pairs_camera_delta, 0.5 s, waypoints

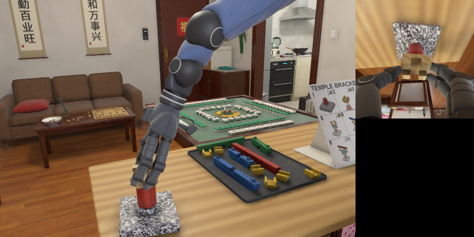R -89 128 646, -41 90 15, 20 25 -95, 61, tips 0 -43 176, 15 41 178, -15 41 177. Base. Camera 430, -4 -96 -27

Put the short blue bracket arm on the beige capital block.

position x=+8 y=-49 z=-7 grip=-19 thumb thumb_x=+0 thumb_y=+11 thumb_z=+0 index index_x=+0 index_y=-11 index_z=+0 middle middle_x=+0 middle_y=-10 middle_z=+0 | base forward=+0 left=+0 turn_left=+0.0
